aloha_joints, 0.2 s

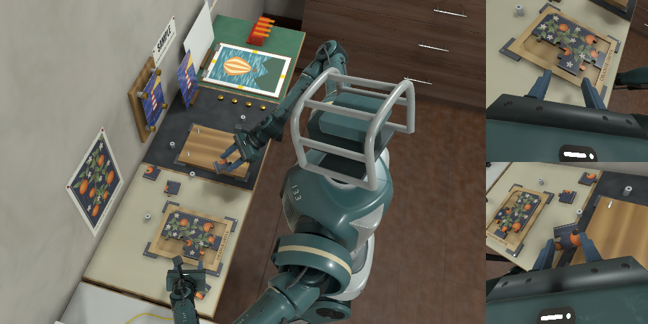R joints 65 78 -108 131 6 -27 -114, 387 -212 96, 61 43 -66, 57 -82 0, 48. L joints 84 60 -131 109 -24 10 -98, 393 159 47, 23 -72 -65, -96 -29 -1, 58. Torso joints 445. Base. Camera 106 626 1391, 14 -55 -83, -96 -28 2
[1.462, 1.043, -2.278, 1.905, -0.422, 0.175, -1.705, 0.53, 1.143, 1.360, -1.890, 2.291, 0.099, -0.471, -1.995, 0.44, 0.445, 0.000, 0.000, 0.000]

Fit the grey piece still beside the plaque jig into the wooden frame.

[1.435, 1.090, -2.209, 1.790, -0.516, 0.520, -1.807, 0.53, 1.244, 1.205, -1.943, 2.232, 0.272, -0.430, -2.173, 0.37, 0.444, 0.000, 0.000, 0.000]
